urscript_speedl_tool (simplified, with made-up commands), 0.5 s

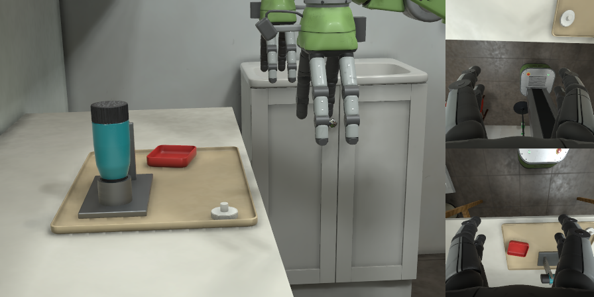R 105 195 1318, 0 100 0, 5 0 -100, 126, tips 18 -74 147, 18 74 147, -18 74 147, -18 -74 147. L 130 195 855, 0 100 0, -5 0 100, 126, tips 18 74 147, 18 -74 147, -18 -74 147, -18 74 147. Base. Camera 384, -1 26 97, 100 2 0

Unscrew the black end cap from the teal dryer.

right: speedl(in_tool([-0.007, 0.000, 0.003, 0.00, 0.00, 0.00]), a=5)
right: rq_move(0)
right: set_thumb([0.000, 0.000, 0.000])
right: set_index([0.000, 0.000, 0.000])
right: set_middle([0.000, 0.000, 0.000])
right: set_ring([0.000, 0.000, 0.000])
left: speedl(in_tool([0.007, 0.000, 0.003, 0.00, 0.00, 0.00]), a=5)
left: rq_move(0)
left: set_thumb([0.000, 0.000, 0.000])
left: set_index([0.000, 0.000, 0.000])
left: set_middle([0.000, 0.000, 0.000])
left: set_ring([0.000, 0.000, 0.000])
set_base([0.186, 0.011, 0.000])
